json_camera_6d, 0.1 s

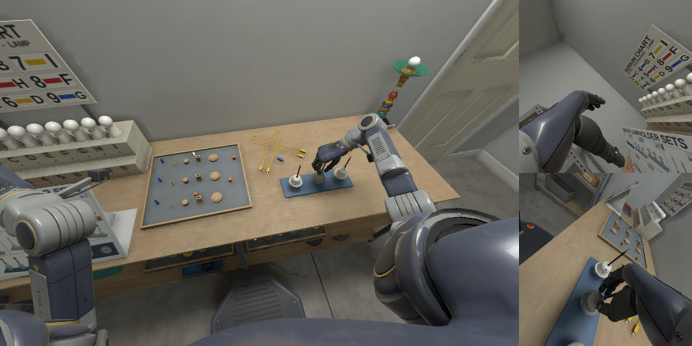R 263 -12 762, -1 59 81, -99 8 -6, 14, tips 15 32 125, 24 61 125, 6 61 125, -10 40 66, -21 39 60. L -520 32 372, -76 21 61, 54 74 41, 96, tips 15 12 123, 21 -106 124, 4 -106 125, -13 -107 122, -28 -104 102. Base. Head -11 54. Camera 711, 0 -59 -81
{"right": {"position": [0.263, -0.012, 0.762], "rotation": [0.100, 0.806, -0.584, -0.995, 0.076, -0.065], "gripper": 0.014, "thumb": [0.015, 0.032, 0.125], "index": [0.024, 0.061, 0.125], "middle": [0.006, 0.061, 0.125], "ring": [-0.010, 0.040, 0.066], "little": [-0.021, 0.039, 0.060]}, "left": {"position": [-0.520, 0.032, 0.372], "rotation": [0.367, -0.639, 0.677, 0.536, 0.740, 0.407], "gripper": 0.096, "thumb": [0.015, 0.012, 0.123], "index": [0.021, -0.106, 0.124], "middle": [0.004, -0.106, 0.125], "ring": [-0.013, -0.107, 0.122], "little": [-0.028, -0.104, 0.102]}, "base": [0.000, 0.000, 0.000], "head": [-0.197, 0.936]}

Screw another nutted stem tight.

{"right": {"position": [0.263, -0.012, 0.762], "rotation": [0.097, 0.805, -0.585, -0.995, 0.075, -0.063], "gripper": 0.011, "thumb": [0.015, 0.035, 0.125], "index": [0.024, 0.058, 0.125], "middle": [0.006, 0.059, 0.125], "ring": [-0.010, 0.040, 0.066], "little": [-0.021, 0.040, 0.059]}, "left": {"position": [-0.521, 0.031, 0.372], "rotation": [0.367, -0.638, 0.677, 0.536, 0.740, 0.407], "gripper": 0.096, "thumb": [0.015, 0.012, 0.123], "index": [0.021, -0.106, 0.124], "middle": [0.004, -0.106, 0.125], "ring": [-0.013, -0.107, 0.122], "little": [-0.028, -0.104, 0.102]}, "base": [0.000, 0.000, 0.000], "head": [-0.198, 0.936]}
